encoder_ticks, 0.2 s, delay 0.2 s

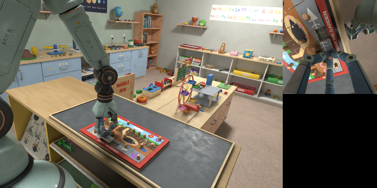R joints 98 23 132 19 28 -153, -72 -361 54, 1 0 -100, 78 62 0, 6, tips 0 -10 146, 11 6 146, -9 5 146. Torso joints 258. Base. Camera -556 89 511, 53 -76 -39, -80 -60 8
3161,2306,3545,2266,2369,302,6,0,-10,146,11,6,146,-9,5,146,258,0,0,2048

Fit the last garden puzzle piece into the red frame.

3161,2309,3545,2270,2366,300,0,0,1,140,-3,-3,137,6,-2,137,258,0,0,2048
